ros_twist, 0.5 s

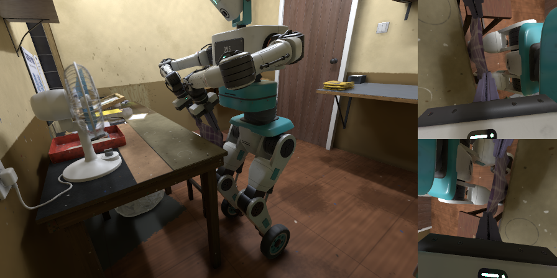R 223 -170 818, -44 6 -90, 90 3 -44, 2. L 223 -3 818, -43 -6 -90, -90 0 43, 2. Base. Camera 707 748 1134, -47 -80 -38, -85 53 -6

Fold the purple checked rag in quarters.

right_twist: {linear: {x: 0.049, y: 0.002, z: -0.049}, angular: {x: -0.02, y: 0.07, z: 0.00}}
right_gripper: {position: 0.003}
left_twist: {linear: {x: 0.048, y: 0.001, z: -0.049}, angular: {x: 0.02, y: 0.07, z: 0.00}}
left_gripper: {position: 0.003}
cmd_vel: {linear: {x: 0.000, y: 0.000}, angular: {z: 0.000}}
